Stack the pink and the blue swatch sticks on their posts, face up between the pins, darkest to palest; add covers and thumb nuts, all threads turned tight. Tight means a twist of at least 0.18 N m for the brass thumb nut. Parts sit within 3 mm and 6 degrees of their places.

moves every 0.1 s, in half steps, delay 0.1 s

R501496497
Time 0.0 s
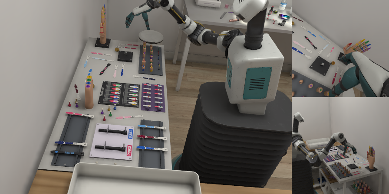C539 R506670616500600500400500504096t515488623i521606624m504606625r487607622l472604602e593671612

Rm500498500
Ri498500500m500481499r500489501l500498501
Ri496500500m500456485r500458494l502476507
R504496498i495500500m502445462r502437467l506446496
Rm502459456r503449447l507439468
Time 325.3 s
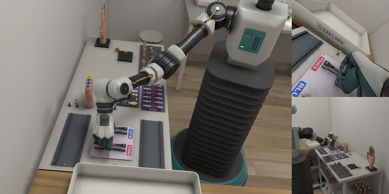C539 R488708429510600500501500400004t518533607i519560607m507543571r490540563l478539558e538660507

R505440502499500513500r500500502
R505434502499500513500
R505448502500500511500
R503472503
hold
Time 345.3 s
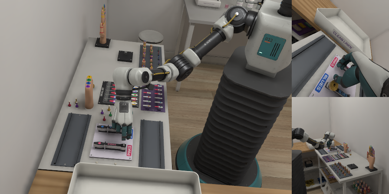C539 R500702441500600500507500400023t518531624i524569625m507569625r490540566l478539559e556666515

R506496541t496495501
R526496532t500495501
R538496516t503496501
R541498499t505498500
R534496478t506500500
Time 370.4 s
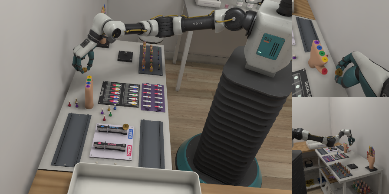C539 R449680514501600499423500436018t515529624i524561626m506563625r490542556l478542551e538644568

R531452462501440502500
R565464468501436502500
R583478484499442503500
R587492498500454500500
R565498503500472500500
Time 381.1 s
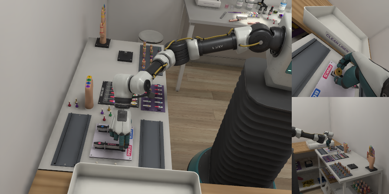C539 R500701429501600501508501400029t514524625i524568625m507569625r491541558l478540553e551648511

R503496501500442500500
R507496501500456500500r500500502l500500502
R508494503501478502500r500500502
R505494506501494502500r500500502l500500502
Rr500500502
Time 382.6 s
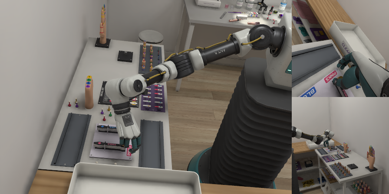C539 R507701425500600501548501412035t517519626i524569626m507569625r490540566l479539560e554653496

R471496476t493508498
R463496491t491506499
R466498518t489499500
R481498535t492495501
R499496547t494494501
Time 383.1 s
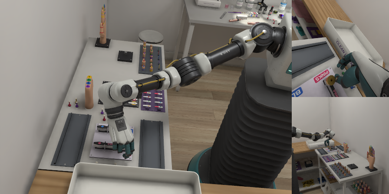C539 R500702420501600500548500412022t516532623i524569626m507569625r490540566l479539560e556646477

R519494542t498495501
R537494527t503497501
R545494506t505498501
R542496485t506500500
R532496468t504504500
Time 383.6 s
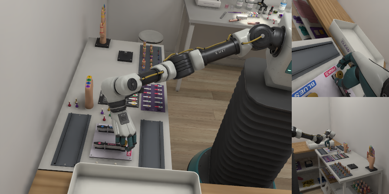C539 R504701428500600501548501413033t512521625i524569626m507569625r490540566l479539560e553652496

R509496461t502506499
R489496461t499506499
R471496476t495505499
R462496493
R466498518t491497501
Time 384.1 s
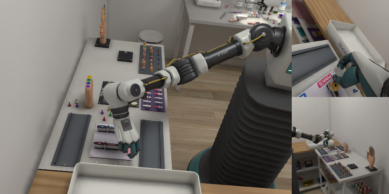C539 R505701420500600500548500412024t522530623i524569626m507569625r490540566l479539560e556652485

R478498534t493494501
R496496544t496492501
R515494542t499493501
R533494529t500495501
R544496511t502499500
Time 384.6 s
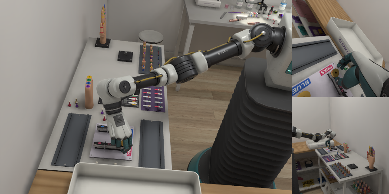C539 R500702427500600500548500412029t511525624i524569626m507569625r490540566l479539560e554649487

R543496489t503501500
R533496472t504503500
R513496461t503506499
R494496459t500508499
R475496470t496509499
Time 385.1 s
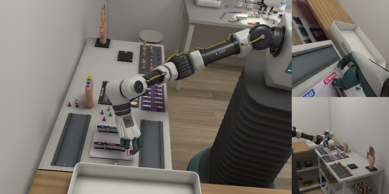C539 R507702424500600501548501412035t520519625i524569626m507569625r490540566l479539560e554653494

R461496487t492508499
R464498512t490501500
R476498530t491495500
R493496543t494493501
R511494543t497492501
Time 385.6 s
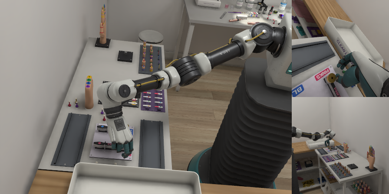C539 R500702422500600500548500412022t514532623i524569626m507569625r490540566l479539560e555646478

R530494532t499494501
R543494513t501496501
R545496493t503499501
R537496475t504502500
R517496464t503506499
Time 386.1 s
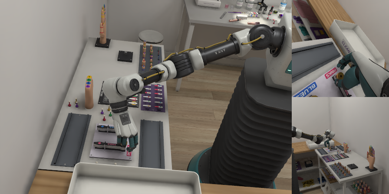C539 R505702428500600501548501412035t511519625i524569626m507569625r490540566l479539560e553652497

R496496458t501509499
R478496466t497511498
R465496481t492510499
R463496501t486509499
R470498525t485499500
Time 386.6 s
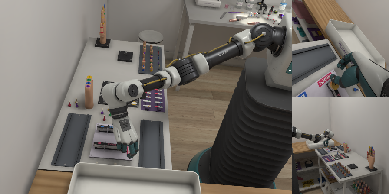C539 R504702420501600500547500412024t527530623i524569626m507569625r490540566l479539560e556650482

R486500542t489495500
R505496546t493492501
R527492536t497494501
R543494518t503496501
R546496499t506498501
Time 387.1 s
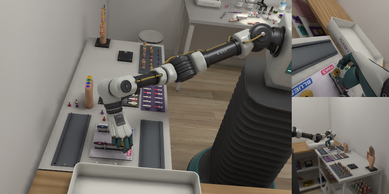C539 R500702427500600500548500412027t508526623i524569626m507569625r490540566l479539560e553650489

R538498478t508501501
R524496465t507505500
R502496457t504508499
R482496464t499510499
R468496477t495509499
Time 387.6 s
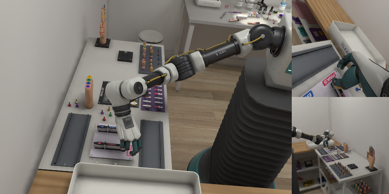C539 R507702423500600501548501412034t522520625i524569626m507569625r490540566l479539560e555654492

R464498499t489505499
R472500521t490498500
R482498539t492494501
R498496549t495491502
R514494546t498491502
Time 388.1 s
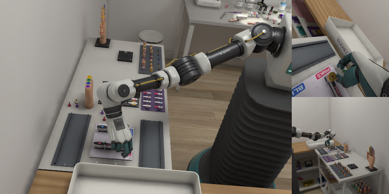C539 R500702422500600500548500412021t514533623i524569626m507569625r490540566l479539560e555646479

R520494530t501494501
Rt503498500
Rt503500500
Rt503501500
hold
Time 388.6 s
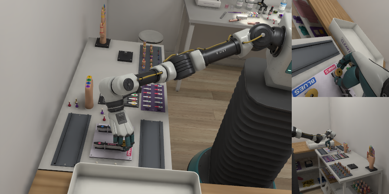C539 R501702429500600500548500413030t513524624i524569626m507569625r490540566l479539560e553650491

R512494501
R530494498
R541494488
R539496476
R521496464t500505499
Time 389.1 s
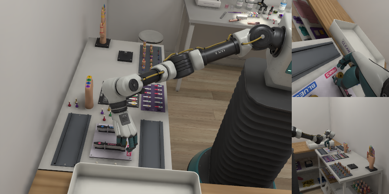C539 R505702428500600501548501413033t515521625i524569626m507569625r490540566l479539560e553652496

R499496459t498506499
R481496467498500501500t496506499
R465496481t491507499
R461496502
R473498523t490496500
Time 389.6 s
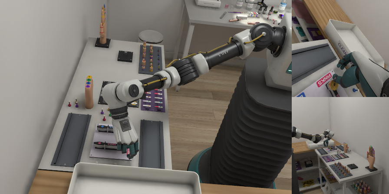C539 R504702420500600500548500412022t520532623i524569626m507569625r490540566l479539560e556651483

R489496538t495495500
R504494542t499496501
R521494537t503497501
R538494520
R546496503t504500500
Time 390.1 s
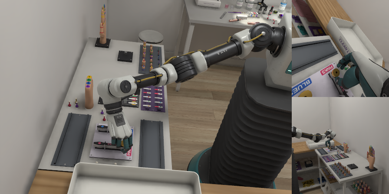C539 R499702426500600500548500412028t512526624i524569626m507569625r490540566l479539560e554650488

R541496484
R528496470
R507496462t501506499
R489496461t498508499
R471496474t494507499
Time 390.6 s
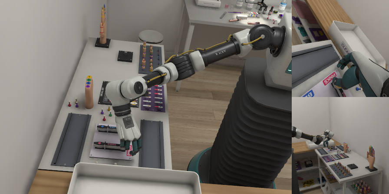C539 R507702423500600500548500412033t521521625i524569626m507569625r490540566l479539560e554654493

R461496491t492503500
R468498517t491497500
R481496535t494494501
R498494543t496494501
R514492540t499495501
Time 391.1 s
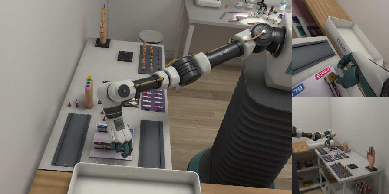C539 R499703422500600500548500412025t513529623i524569626m507569625r490540566l479539560e555646479

R532494527t502497501
R542496510t503499500
R543496489t504500500
R537496475t503503500
R518496463t503507499
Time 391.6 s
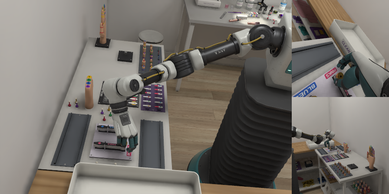C539 R505702427499600500548501412035t514519625i524569626m507569625r490540566l479539560e553652496

R499496454t500509499
R483496462t497510498
R475496478
R468496497t492503499
R475494503t495499500
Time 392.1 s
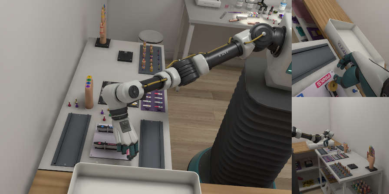C539 R504702419500600500548500412025t518529623i524569626m507569625r490540566l479539560e556651482

R489494514t498497501
R495494533t501496501
R498494545
R510494542
R527496530t501498500
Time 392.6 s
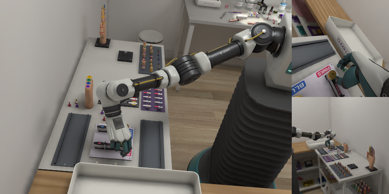C539 R499702424500600500548500412028t514526624i524569626m507569625r490540566l479539560e555646479

R538496516
R543494502t503501500
R541494484
R528496470t502506500
R508496459t500508499
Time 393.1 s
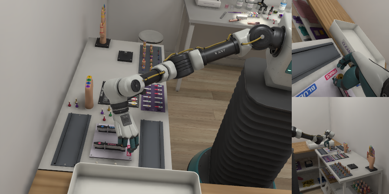C539 R506702427500600500548501413035t516519625i524569626m507569625r490540566l479539560e553653497

R490496458t498509499
R479496472t494507499
R471496489t492502500
R470496501t496498500
R480494505t499497500
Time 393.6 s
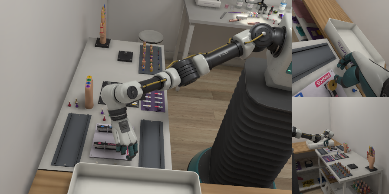C539 R503703419500600500548500412025t516529624i524569626m507569625r490540566l479539560e556650481

R494494520t500496500
R494494540
R501494550
R513492547
R520494535t501500500
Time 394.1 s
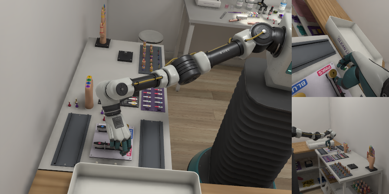C539 R498702425500600500548500412029t514525624i524569626m507569625r490540566l479539560e555646481

hold
R510496502
hold
hold
hold
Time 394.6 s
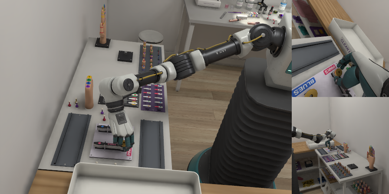C539 R501702429500600500548500412029t515525624i524569626m507569625r490540566l479539560e553650491

hold
R504494505
hold
hold
R504496505i500498500m500499500
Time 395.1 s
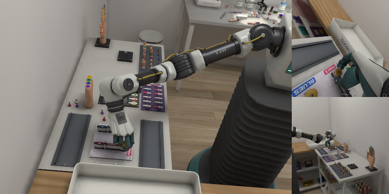C539 R501702429500600500548500412029t515525624i524569626m507569625r490540566l479539560e553650492

R504496505500502500500t500504500i500494500m500495500
R506496504500504500500i500494500
R505496502500506500500i500494500m500495500
R503496503500510500500t500504501i500498500m500495500
R502496504500528500500t500503499i500497499m499498499
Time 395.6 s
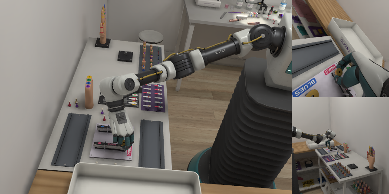C539 R501702429500600500546500411021t515527624i524563626m507565626r490540566l479539560e553651494

R502496504500548500500t501510497i499494498m499496498r500500498l500501498
R502496504500564500500t502516494i498490496m499493496r500500497l501500497
R502496504500572500500t502517495m500492497l501500497
R503496503498572501500i498489497m500492497r500500497l501500497
R503494501499568503500t502515496i498489497r500500497
